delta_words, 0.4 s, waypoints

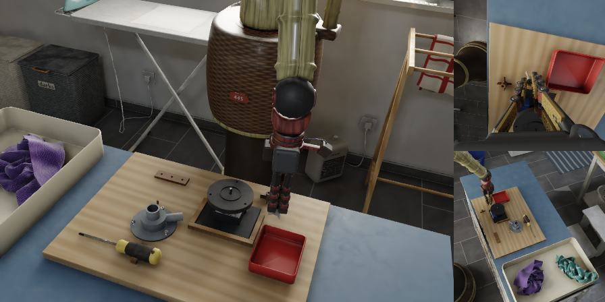R 148 681 741, 0 100 0, -13 0 -99, 11. Camera 759, 2 59 81, 100 -4 0

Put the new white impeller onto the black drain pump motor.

R left 53 up 93 away 3 ccw 13 close 11
